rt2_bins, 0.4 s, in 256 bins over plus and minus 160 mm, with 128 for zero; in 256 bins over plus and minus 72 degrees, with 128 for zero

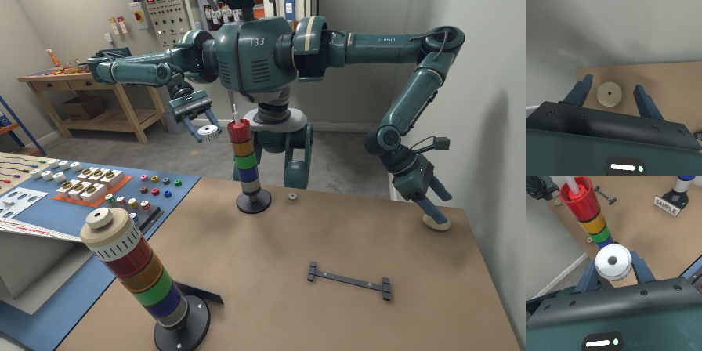R 365 -15 213, 35 65 -67, 87 -48 -1, 54. L 352 581 60, 19 72 -67, 97 -25 -1, 74. Base. Camera 857 391 500, -71 -37 -60, -37 92 -13

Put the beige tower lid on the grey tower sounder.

0 124 154 193 128 128 129 136 128 128 128 128 128 128 84 128 128 128
